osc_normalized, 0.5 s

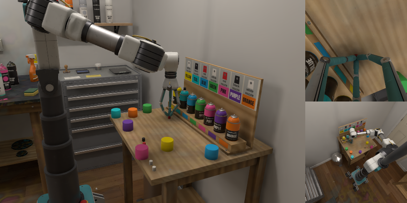R 571 -107 874, 0 0 -100, -50 86 0, 2, tips 0 -6 198, 7 4 198, -6 4 198. Base. Camera 29 -1172 1364, 36 87 -33, 92 -38 1

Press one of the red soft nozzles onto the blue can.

[0.034, -0.022, 0.418, 0.000, 0.000, 0.000, 0.89, 0.000, 0.019, -0.009, -0.035, -0.017, -0.015, 0.031, -0.021, -0.014, 0.000, 0.000, 0.000]
